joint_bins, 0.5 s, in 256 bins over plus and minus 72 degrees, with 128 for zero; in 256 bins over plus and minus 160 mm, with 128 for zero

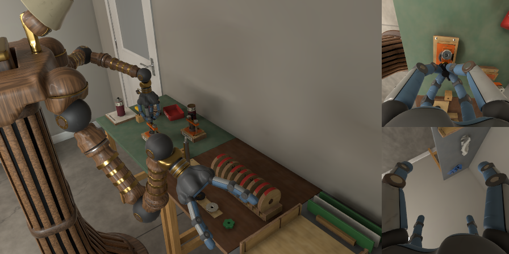R joints 52 30 15 132 -4 -106 -16, 369 -832 431, 37 -73 -57, 39 -44 81, 195, tips 0 -110 179, 109 0 179, 0 109 179, -109 0 179. L joints 68 85 -107 121 76 -78 -67, 549 329 156, 0 0 -100, 54 84 0, 13, tips 0 16 178, 16 -7 177, -4 -17 178, -17 6 178. Torso joints 425. Base. Camera 14 -1404 1131, 36 78 -51, 89 -46 -7

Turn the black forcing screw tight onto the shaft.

128 128 128 128 128 128 128 255 128 128 128 128 128 128 128 128 128 128 128 128 128 130 131 129 131 126 128 19 130 141 135 143 114 137 120 112 137 112 141 137 128 128 128 128
